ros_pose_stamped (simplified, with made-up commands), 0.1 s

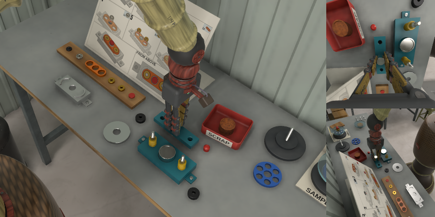R 573 84 48, 0 1 -100, -97 -24 0, 24. Camera 176 -401 867, 37 52 -77, 84 -54 4
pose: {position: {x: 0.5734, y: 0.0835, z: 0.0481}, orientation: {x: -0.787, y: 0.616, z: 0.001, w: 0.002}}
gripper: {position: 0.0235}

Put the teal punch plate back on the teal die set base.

pose: {position: {x: 0.5659, y: 0.0766, z: 0.0910}, orientation: {x: -0.787, y: 0.616, z: 0.002, w: -0.001}}
gripper: {position: 0.0136}
